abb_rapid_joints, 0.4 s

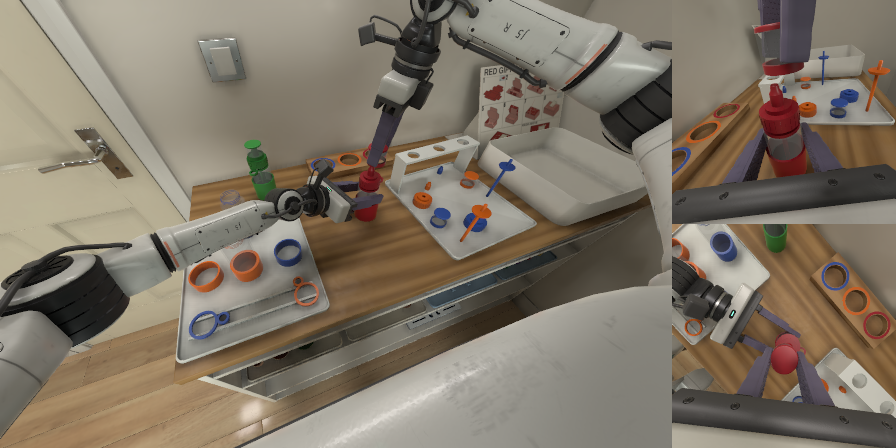R joints 100 50 -82 88 -83 95 -1, 532 -269 1069, 14 13 -98, 64 -77 -1, 40. L joints 71 0 -93 65 -79 13 -30, 549 -271 945, 28 -89 -36, -96 -29 0, 57. Torso joints 376. Base. Head -20 49. Camera 144 -27 1343, 62 -23 -75, -34 -94 0
T_ROB_R: MoveAbsJ [99.9,50.3,-82.0,87.9,-83.4,95.1,-0.8], vmax, fine, tool0;
T_ROB_R: g_MoveTo 40.1;
T_ROB_L: MoveAbsJ [70.9,0.0,-92.5,64.6,-78.5,12.6,-29.7], vmax, fine, tool0;
T_ROB_L: g_MoveTo 56.9;
Set_torso [376.3];
Set_base [0.0,0.0,0.0];
Set_head [-20.1,48.7];

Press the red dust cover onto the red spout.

T_ROB_R: MoveAbsJ [98.9,49.3,-82.2,85.6,-84.3,93.6,-3.0], vmax, fine, tool0;
T_ROB_R: g_MoveTo 33.6;
T_ROB_L: MoveAbsJ [70.9,0.0,-92.5,64.7,-78.5,12.6,-29.8], vmax, fine, tool0;
T_ROB_L: g_MoveTo 47.5;
Set_base [0.0,0.1,0.0];
